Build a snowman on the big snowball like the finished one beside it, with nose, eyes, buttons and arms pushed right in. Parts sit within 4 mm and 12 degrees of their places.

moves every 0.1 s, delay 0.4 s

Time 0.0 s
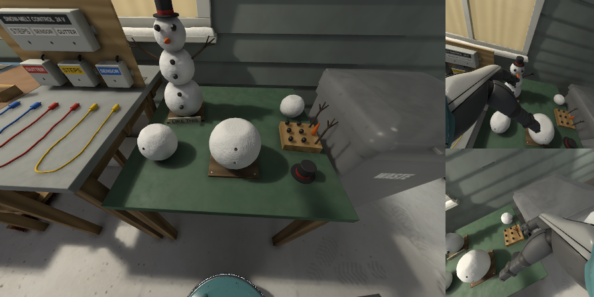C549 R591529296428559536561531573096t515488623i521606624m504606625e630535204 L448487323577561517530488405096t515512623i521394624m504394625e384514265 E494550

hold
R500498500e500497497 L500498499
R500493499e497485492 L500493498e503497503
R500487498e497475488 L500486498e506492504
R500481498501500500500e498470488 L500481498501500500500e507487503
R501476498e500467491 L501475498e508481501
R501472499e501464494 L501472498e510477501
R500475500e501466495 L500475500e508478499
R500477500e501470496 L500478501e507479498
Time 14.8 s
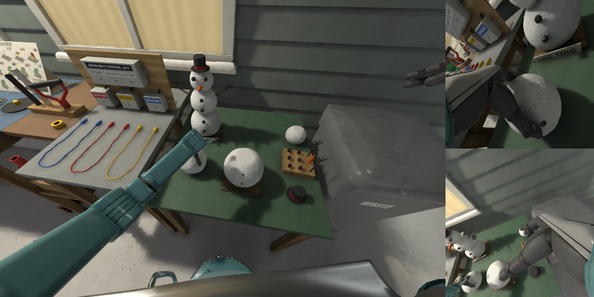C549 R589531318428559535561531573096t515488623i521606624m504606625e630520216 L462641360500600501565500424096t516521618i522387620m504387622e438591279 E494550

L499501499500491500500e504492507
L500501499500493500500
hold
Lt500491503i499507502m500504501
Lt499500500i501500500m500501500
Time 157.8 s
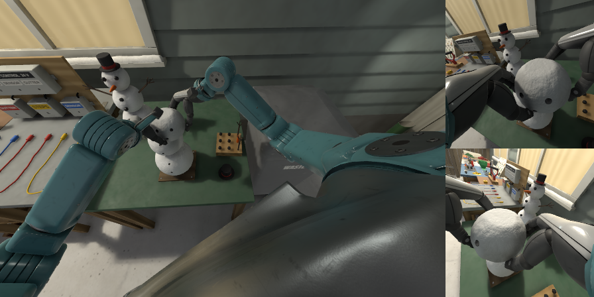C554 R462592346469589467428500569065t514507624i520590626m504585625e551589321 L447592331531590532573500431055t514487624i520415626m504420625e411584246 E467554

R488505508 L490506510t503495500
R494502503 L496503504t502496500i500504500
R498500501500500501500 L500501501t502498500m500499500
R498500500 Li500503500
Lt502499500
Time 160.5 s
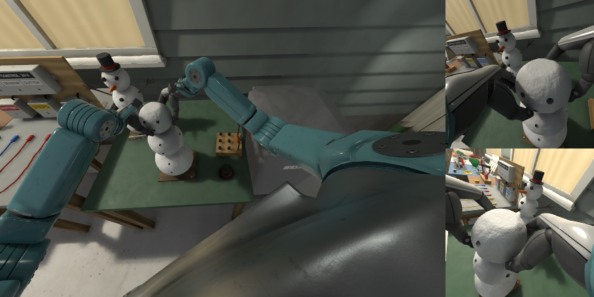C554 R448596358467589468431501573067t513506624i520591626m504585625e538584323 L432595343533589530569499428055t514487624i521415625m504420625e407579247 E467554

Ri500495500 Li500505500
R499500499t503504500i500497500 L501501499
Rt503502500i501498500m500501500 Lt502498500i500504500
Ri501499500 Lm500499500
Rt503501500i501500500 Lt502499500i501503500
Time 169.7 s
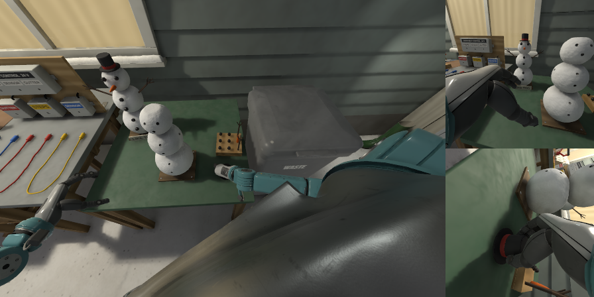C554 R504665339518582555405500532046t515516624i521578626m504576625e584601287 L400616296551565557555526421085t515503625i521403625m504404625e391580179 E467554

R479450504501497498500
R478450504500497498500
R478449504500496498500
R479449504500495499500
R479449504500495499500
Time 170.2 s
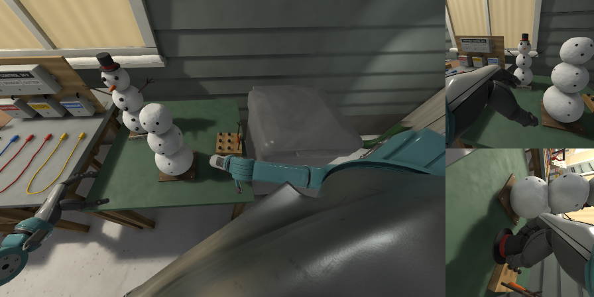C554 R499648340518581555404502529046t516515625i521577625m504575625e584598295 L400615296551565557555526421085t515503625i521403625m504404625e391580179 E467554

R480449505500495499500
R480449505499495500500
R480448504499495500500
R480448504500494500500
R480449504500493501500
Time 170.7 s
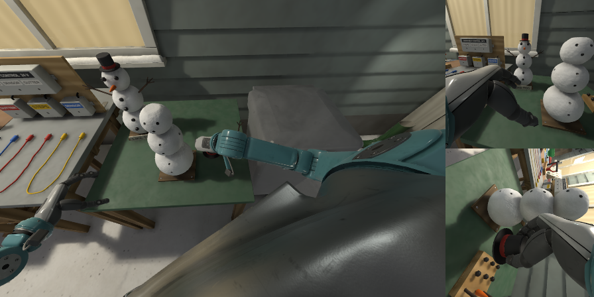C554 R487618342516581557402504521046t516515625i521577625m504575625e571597307 L400615296551565557555526421085t515503625i521403626m504404625e391580179 E467554

R479450505499493501500
R477450505499493501500
R473452505500493502500
R469456505500492502500
R462464506500490502500
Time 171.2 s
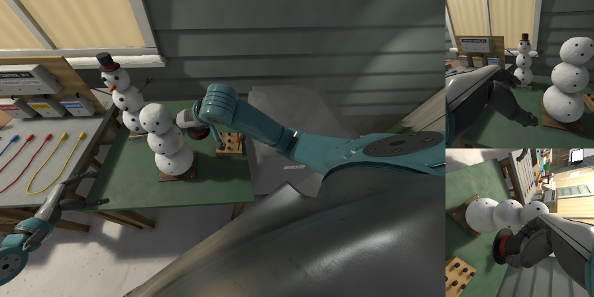C554 R476591344509581558401504510046t516515625i521577625m504575625e554589320 L400615296551565557555526421085t515503625i521403626m504404625e391580179 E467554

R457472506499489502500
R454484506499489502500
R456495505500490502500
R469510504500493501500
R484518502500496501500
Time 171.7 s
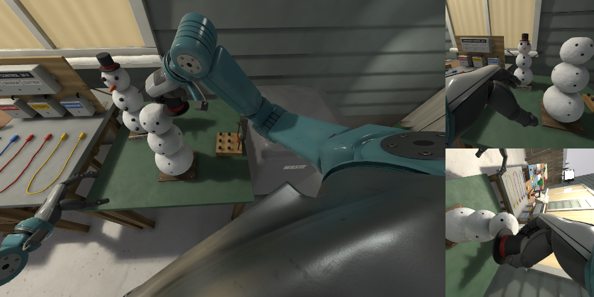C554 R460567347499582558400502495046t516515625i521577625m504575625e534575329 L400615296551565557555526421085t515503625i521403626m504404625e391580179 E467554

R495516501
R500508501
hold
R500501500
hold
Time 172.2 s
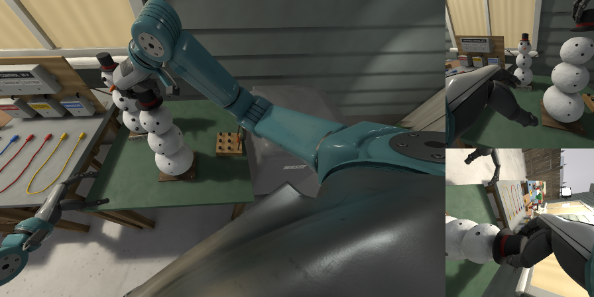C554 R441566349489582556402500480046t516515625i521577625m504575625e523571328 L400615296551565557555526421085t515503625i521403625m504404625e391580179 E467554

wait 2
R500502500
R500504500
R500505500
R499505501t500509499i500496499m501497499
R499504501t500503500i500499500m500499500
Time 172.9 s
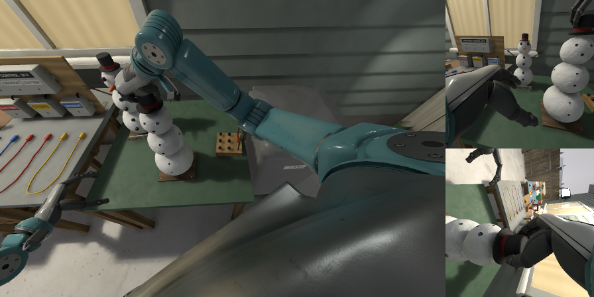C554 R441568349488582556402500480046t516515625i521577625m504575625e524572328 L400615296551565557555526421085t515503625i521403626m504404625e391580179 E467554

R500503500t500501500i500499500m499500500
Rt500501500i500499500m500499500
Rt500499500i500501500m500501500
Rt500499500
Rt500496500i500505500m500505500
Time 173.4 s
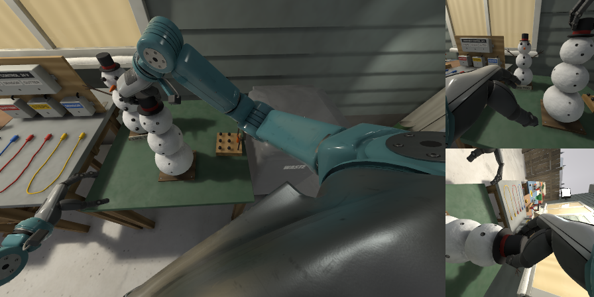C554 R440571350488582556402500480047t516515625i521577625m504576626e525573327 L400615296551565557555526421085t515503625i521403626m504404625e391580179 E467554

Rt500490500i500510500m500511500
Ri500510500m500512500
Rt500494500
hold
hold
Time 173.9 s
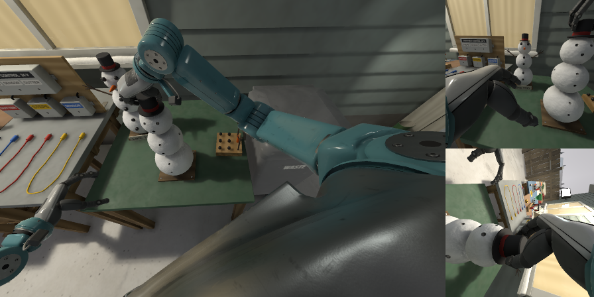C554 R441571349488582556402500480051t515512625i521579626m504578626e525574327 L400615296551565557555526421085t515503625i521403625m504404625e391580179 E467554

hold
hold
R500491500
R500481499
R501474493e494482507
R503473488e498478510
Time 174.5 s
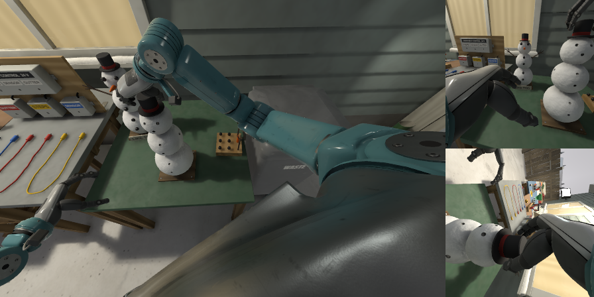C554 R441571349488582556402500480071t515504625i521589626m504590626e525574327 L400615296551565557555526421085t515503625i521403626m504404625e391580179 E467554

R503476488e498480508
R502482489
R501491493
hold
hold
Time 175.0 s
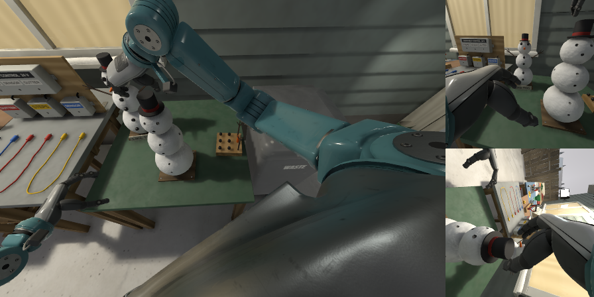C554 R441560346488582556402500480071t515504625i521589626m504590626e523567330 L400616296551565557555526421085t515503625i521403626m504404625e391580179 E467554

hold
B500500504
R500500500 B500499514
B500499528
B500498543
B501497555
B501496564
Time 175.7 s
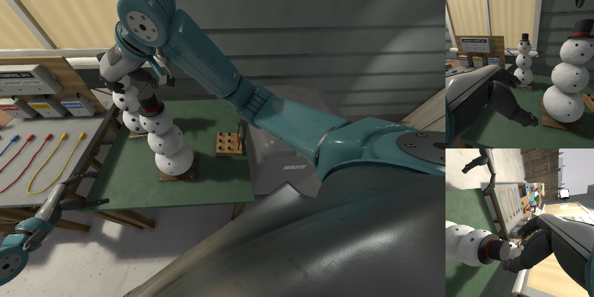C554 R442557344488582556402500480071t515504625i521589626m504590626e522564331 L400616296551565557555526421085t515503625i521403625m504404625e391580179 E467554

B500496569
B500496571
B500496569
L500500500 B500497564
B500497556
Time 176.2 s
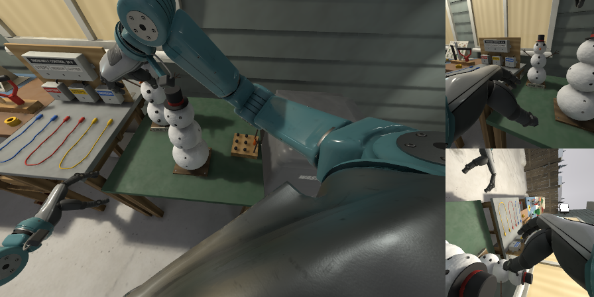C554 R442557344488582556402500480071t515504625i521589626m504590626e519564332 L400616296551565557555526421085t515503625i521403625m504404625e392580176 E467554

B500497545
B500498532
B500499517
hold
hold
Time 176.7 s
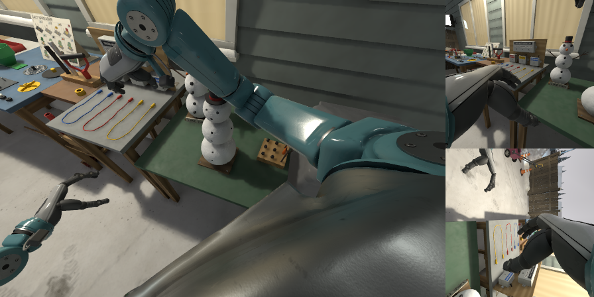C554 R442557344489582556402500480071t515504625i521589626m504590626e522564331 L400616296551565557555526421085t515503625i521403626m504404625e391580179 E467554

hold
hold
hold
R507507500498502502500t500504500i500496500m500495500 L506507504498503502500
R515516500495504505500t500509500i500493500m500492500 L514514509496507503500
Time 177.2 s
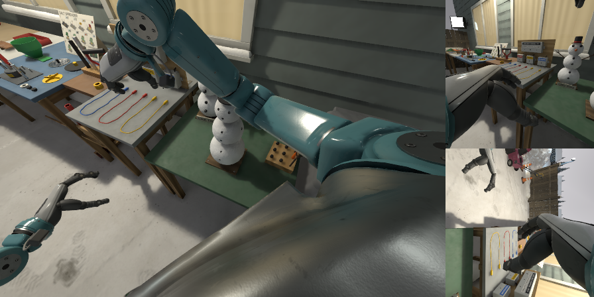C554 R442557344489582556402500480071t515504625i521589626m504590626e522564331 L400616296551565557555526421085t515503625i521403626m504404625e391580179 E467554

R524525501493506508500t500510500i500489500m500488500 L522520515495510505500
R529531501491507510500t500509500i500489500m500488500 L529524519495513506500
R534535499490509511500t500509500i500488500m500487500 L536521524498516507500
R537536498489510511500t500509500i500490500m500494500 L540513528502517507500
R538536498489510510500t500509500i500494500m500494500 L541504531506516506500
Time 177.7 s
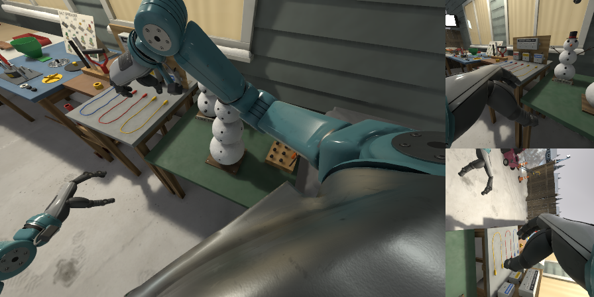C554 R446561344486584552401494484060t515509625i521584626m504584626e526568331 L404620299552568551549525416085t515503625i521403625m504404625e390581182 E467554

R539536497489510510500t500501499m500497499 L540497534510514506500
R540536496489510510500t500505499i500495499m500495499 L537490536513511506500
R541535496489510510500t499500500i500499500m500499500e554524458 L535486537515509505500
R542534495488510509500t500505500i500497500m500499500e552518454 L531482537516506505500
R543533495487511508500t500501500i500501500m500501500e551511452 L527480535516503505500
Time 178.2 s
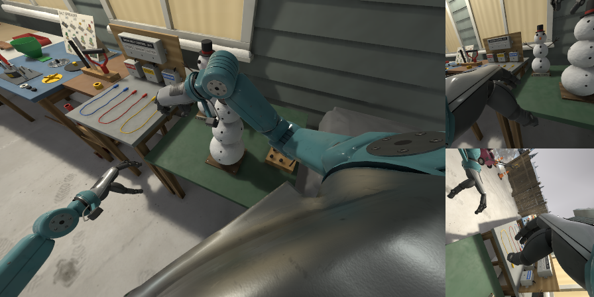C554 R464580343477589539404473504033t516522625i521570626m504570626e550588322 L424627312556574537520531407085t515503625i521403625m504404625e392587200 E467554

R544531495487511508500t500502500i500501500e549504450 L521483528513502504500
R545529494488511508500e545499449 L516488520510501503500
R546527494488511507500e540494449 L509494511506501502500
R546524494488512505500 L503497505
R546520496488513504500
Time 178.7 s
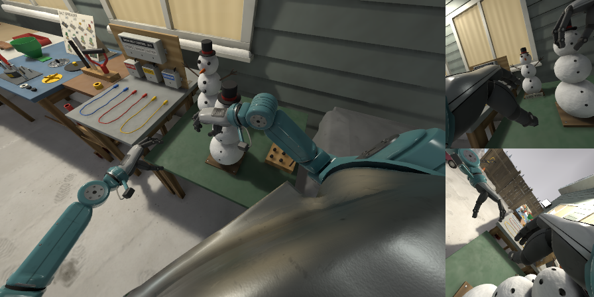C554 R486598340467591525413460529028t515525624i521567625m504568625e578598300 L440618332555567550505557418085t515503625i521403625m504404625e403594217 E467554

R545517498489515503500
R543514501490516502500
R541511503491516502500
R540509504492516501500
R539508504492517500500
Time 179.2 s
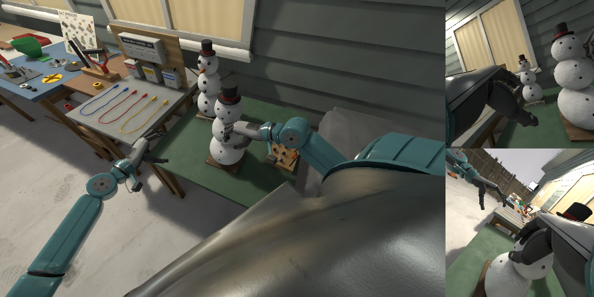C554 R511610337460591513427460556028t515526624i521568625m504568625e598595274 L444615336554565554503562422085t515503625i521403626m504404625e408596222 E467554

R538507504493517499500
R537505504493517499500
R537504504493517499500
R536504504493517499500e493502484
R535504504494517499500
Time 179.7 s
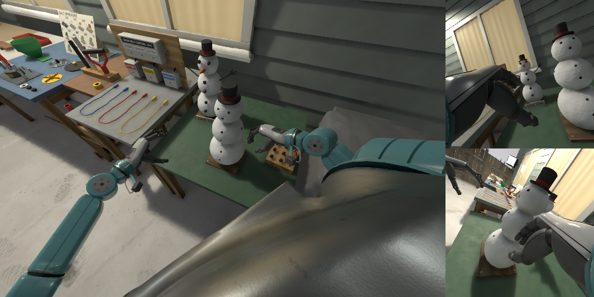C554 R532615338461592511449469581028t515526624i521568625m504568625e603590257 L443615336554565554503562422085t515503625i521403625m504404625e408596222 E467554

R534504504494517499500
R534504503494517498500
R534504503494518498500
R533504503495518499500
R532505503495518499500
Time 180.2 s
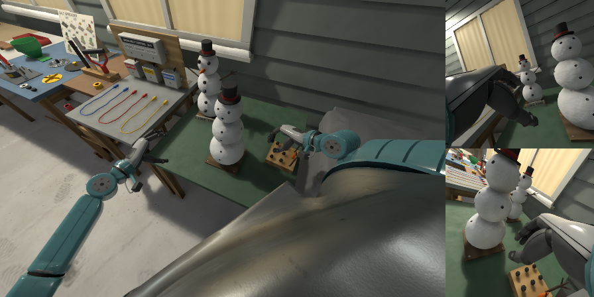C554 R552617340466593511477480595028t515526624i521568625m504568625e601590247 L443616336554565554503562422085t515503625i521403626m504404625e408596222 E467554

R532505502495517499500
R531505502495517499500
R530506502496518499500
R528507502496518499500
R526509501496518499500
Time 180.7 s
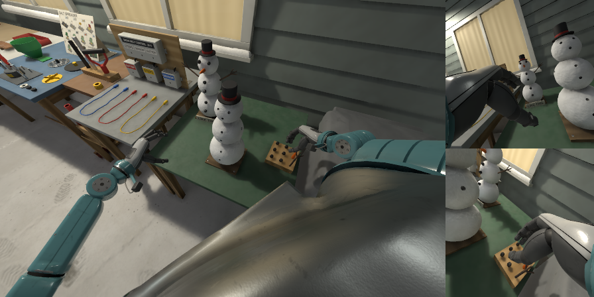C554 R570620342471595511509491599028t515526624i521568625m504568625e598591243 L443616336554565554503562422085t515503625i521403625m504404625e408596222 E467554

R524512501496517499500
R516516502497513499500
R508519503499508500500
R502514502500504500500
R500507500
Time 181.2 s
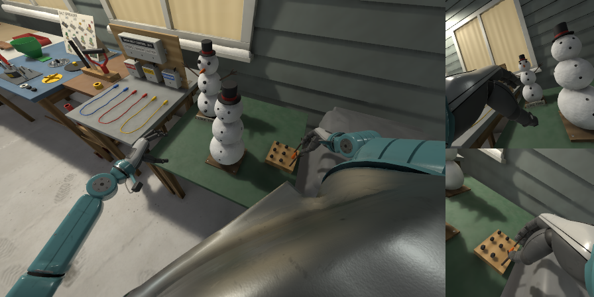C554 R584623343475596512537498593028t515526624i521568625m504568625e594594243 L443616336554565554503562422085t515503625i521403626m504404625e408596222 E467554

R499502500
hold
hold
R500500500
hold
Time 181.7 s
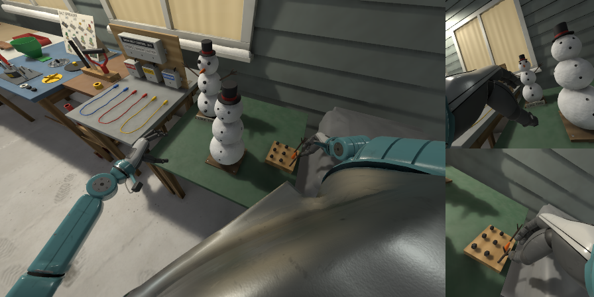C554 R589630343477597513550500587028t515526624i521568625m504568625e590598244 L443616336554565554503562422085t515503625i521403626m504404625e408596222 E467554

hold
R499508501500497500500t500502500i500499500
R497516503499493500500t500506499i500496500m500498500
R496520504499492500500t500504500m500496500
R496519503500493500500t500503499i500498499m500498499
R496516502t499500500i500498500m500499500
R497512501500498500500t500499500i500500501
R498507501t500503500i500498500m500499500
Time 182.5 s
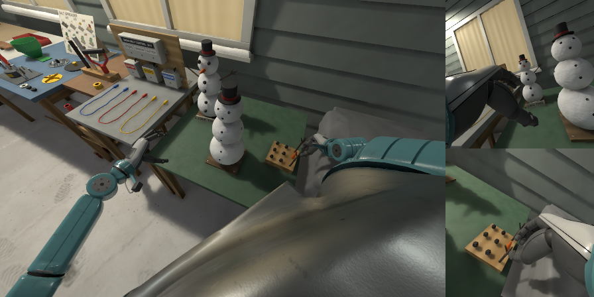C554 R588633344477597512546500589025t515527624i521567625m504568625e590598244 L443616336554565554503562422085t515503625i521403626m504404625e408596222 E467554

Rt500500501i500498500m500499500
Rt500499500
Rt500503499i500496499m500499500
Rt500505500i500496500m500496500
Rt500504500i500495500
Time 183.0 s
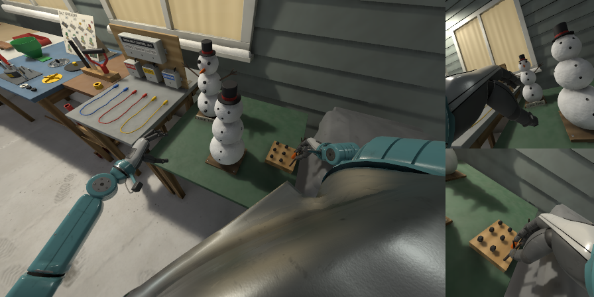C554 R586641345476597510539501592020t515530624i521564626m504565625e590598245 L443616336554565554503562422085t515503625i521403625m504404625e408596222 E467554

Rm500496500
Rt500503500i500495500m500496500
Rt500503500i500495500m500496500
Rt500504500i500495500m500496500
Rt500504500i500495500m500495500
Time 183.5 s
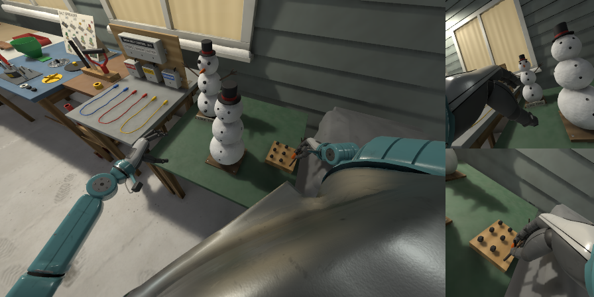C554 R586641345476597510539501592011t515534624i521558625m504561625e590598245 L443616336554565554503562422085t515503625i521403626m504404625e408596222 E467554

Rt500499500i500499500m500495500
Rm500498500
Rt500505498i500496498m500500499
Rt501511497i499494498m500500499
R500500500500501500500t501513496i499492497m500499498
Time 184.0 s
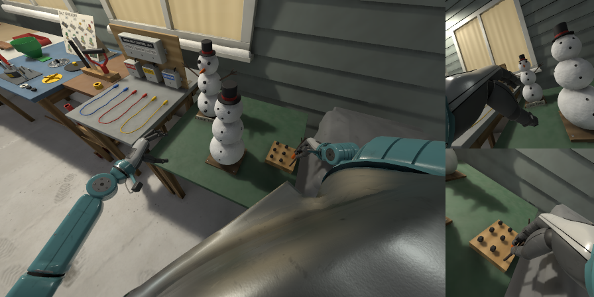C554 R586641345476597510539501592002t515537625i521553626m504556625e590598245 L443616336554565554503562422085t515503625i521403625m504404625e408596222 E467554

R500500500500506500500t501511497m500497499e498501499
R499500500500511500500t501509497e496502500
R499499501500515500500e494504501
R498500501500516500500e492505502
R499500500500517500500e492506503
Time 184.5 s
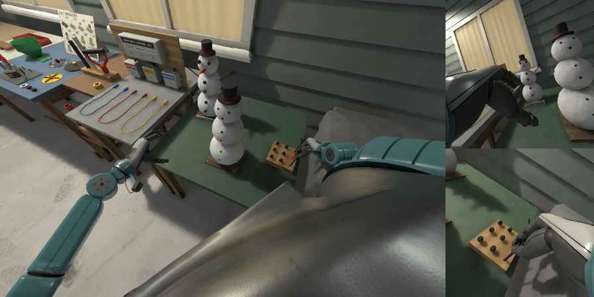C554 R586641345476597510541501591000t515539624i521552625m504556625e590598245 L443616336554565554503562422085t515503625i521403626m504404625e408596222 E467554

R499500500500517500500e493506504
R499500500500517500500e494505505
R500500499500517499500e494504506
R500500499500517500500e495504508
R499500500500517500500e497504510
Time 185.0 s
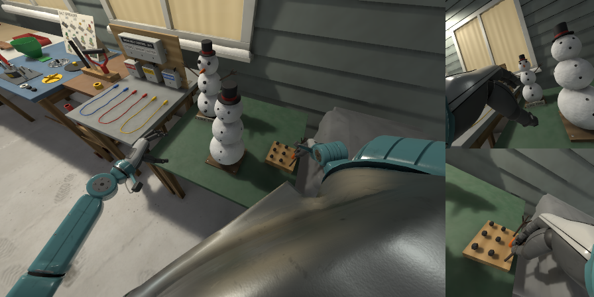C554 R586641345480597516565501576000t515539624i521551625m504555625e586600246 L444616336554565554503562422085t515503625i521403625m504404625e408596222 E467554

R499500500500517500500e498504511
R500500500500516500500e497504512
R500500500499514500500
R500500500499512500500t501507498i500495498
R499501500500507500500t500502500i500498500m500499500
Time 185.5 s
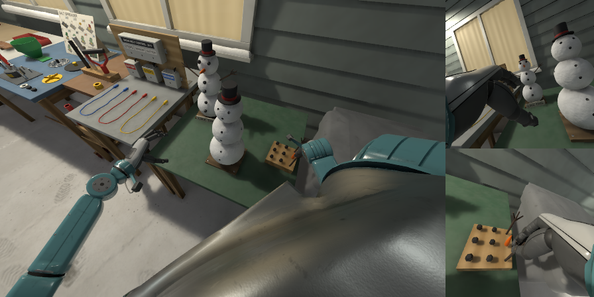C554 R585641346486597522585500553000t515539624i521551625m504555625e584603249 L443616336554565554503562422085t515503625i521403625m504404625e408597222 E467554

Rt500499500i500501500m500501500
R500500500t500499500i499501500m500502500
Rt500498500i500502500m500503500
Rt500498500i500503500m500503500
Rt500494500i500507500m500506500
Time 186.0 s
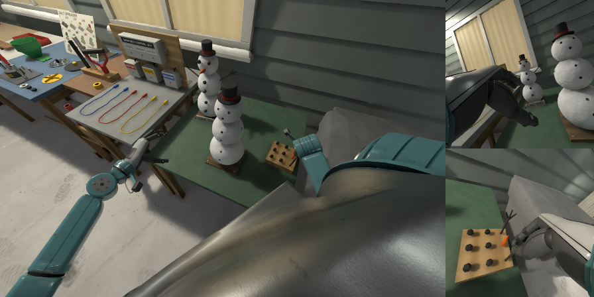C554 R586641346491597524594500534000t515539624i522552626m504555625e580605254 L443616336554565554503562422085t515503625i521403625m504404625e408596222 E467554

Rt500493500i500511500m500507500
Ri500509500
hold
Rt501499500
hold
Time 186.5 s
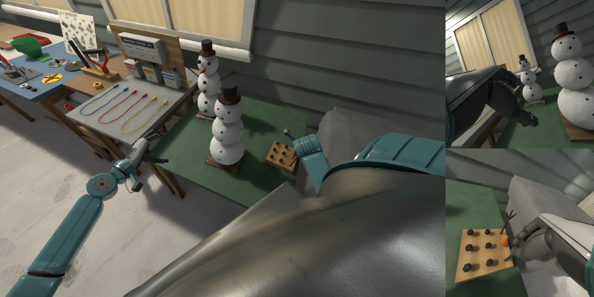C554 R586641346491597524594500534010t515534624i521557626m504560625e580606254 L443616336554565554503562422085t515503625i521403625m504404625e408596222 E467554

R500498500t500498500i500502500m500502500
R501488498t500498500e505498502
R501477497t500497500i500503500m500502500e508497503
R502471496t500497500i500503500m500503500
R502471496
R501481497
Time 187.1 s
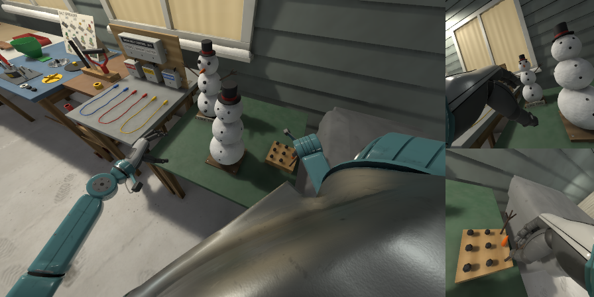C554 R586640345491597524594500534021t515529624i521565626m504565625e580606254 L443616336554565554503562422085t515503625i521403626m504404625e408596222 E467554

R500491499
hold
hold
hold
hold
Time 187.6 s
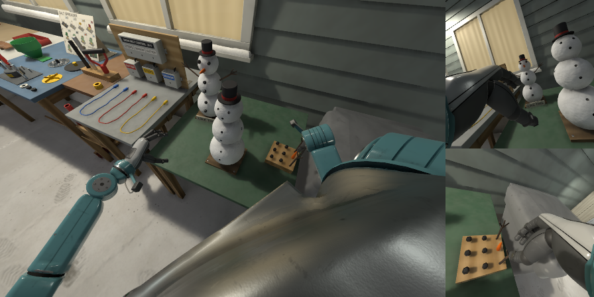C554 R586628344491597524594500534028t515526624i521568626m504568625e583604255 L443615336554565554503562422085t515503625i521403625m504404625e408596222 E467554

hold
Rt500499500i500502500m500499500
Rt500491502i499511502m501492496
Rt500478502i497524501m501479478
Rt500469500i495531499m502478463
Rt500471497i495526496m503487460
hold
Rm500498489
Rt501497499m500498493
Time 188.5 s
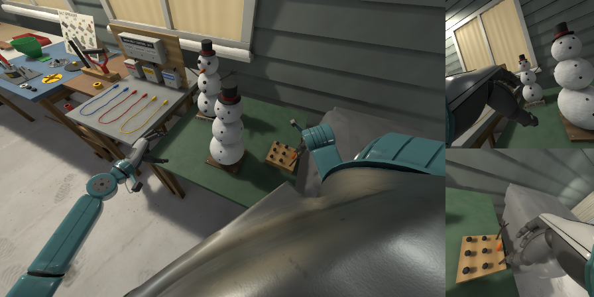C554 R586627344491597524594500534042t515512626i519585628m503553612e583604256 L443616336554565554503562422085t515503625i521403625m504404625e408596222 E467554

hold
hold
hold
hold
hold
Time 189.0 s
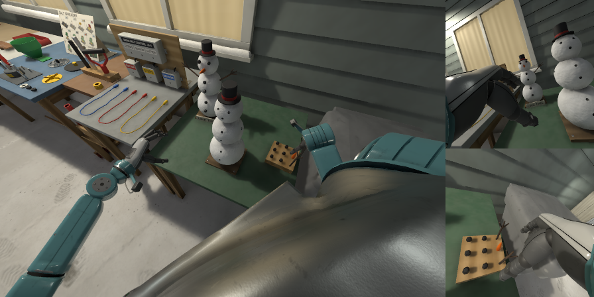C554 R586627344491597524594500534070t515488623i515602625m506544576e583604256 L443616336554565554503562422085t515503625i521403626m504404625e408596222 E467554

R498501500498497495500t500510501i500495500
R495503499496494490500t500515501i500489500
R493504498496492486500t500515498i500490500
R492504498496491485500t500512492i500494498
R492504498495490485500t500514483i500493490
R492504498495490485500i500489482e510495506
R491504498495490485500t501510490i501489484e510495507
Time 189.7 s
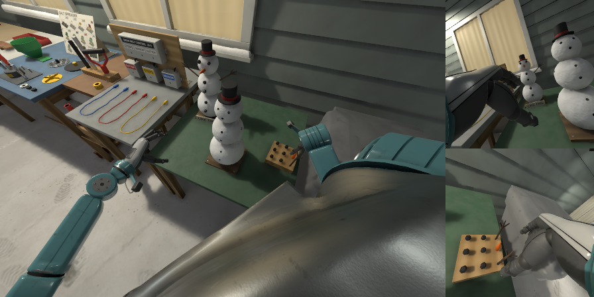C554 R586628344497598521592495538058t516497624i515596627m506543574e584604256 L443616336554565554503562422085t515503625i521403625m504404625e408596222 E467554

R491504498495491485500t501511496i501491491
R492504498495491485500t501510499i501490498
R492504498495491485500t501509499i501489499
R492505498494491486500t499498499i500499499
R492505498494490486500t499495500i500498500
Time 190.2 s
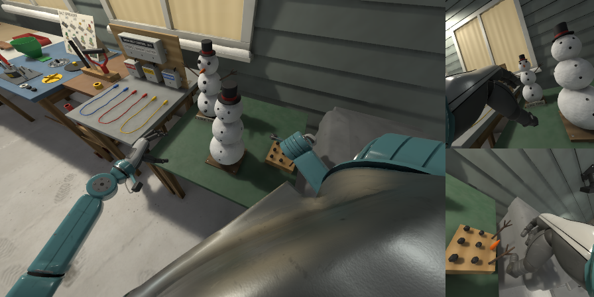C554 R582630342521597515579474555030t516516608i516578610m506543574e588602259 L443616336554565554503562422085t515503625i521403626m504404625e408596222 E467554

R493506498495490485500t500497500i500498500e499500503
R494506498495491485500t501502500e494503499
R494507498494491485500t501504500i500497500e495503500
R494508498494491485500t500504500e500501504
R495509499494491485500t499500500
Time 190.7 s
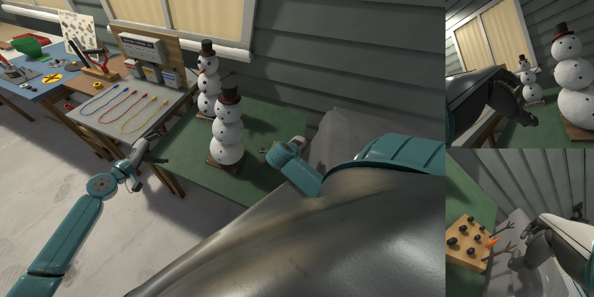C554 R579632341545589511559461570018t516523606i517570607m506543574e590601262 L443616336554565554503562422085t515503625i521403625m504404625e408596222 E467554

R496509499494491486500t500502499i501497499m500500499
R496509499494491486500t500501500i500499500m500500501
R497509499494491485500i500498499m500501500
R497510499494492485500t501501500i500501500m500500501
R497510499494492485500
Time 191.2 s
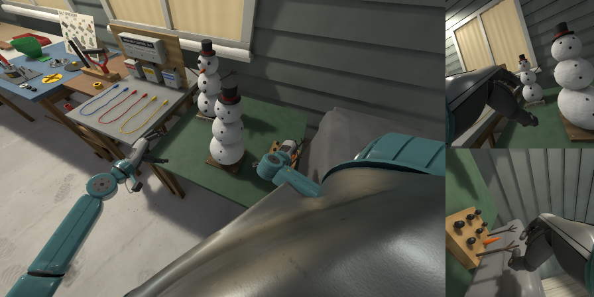C554 R576635340566574512534456583014t517526606i517566608m506543574e589602264 L444615336554565554503562422085t515503625i521403626m504404625e408596222 E467554

R498510499493491485500
R498510500493491485500
R499510500494492485500
R499510500494492485500
R499510499494491486500
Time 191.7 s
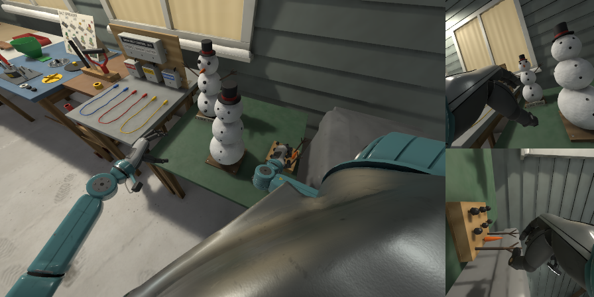C554 R575640340582555517509460591012t518528606i518565607m506543574e589602266 L443615336554565554503562422085t515503625i521403626m504404625e408596222 E467554

R500510499493491486500
R502510500493492485500
R502509501494492485500
R503509501494492485500
R506509502494492485500
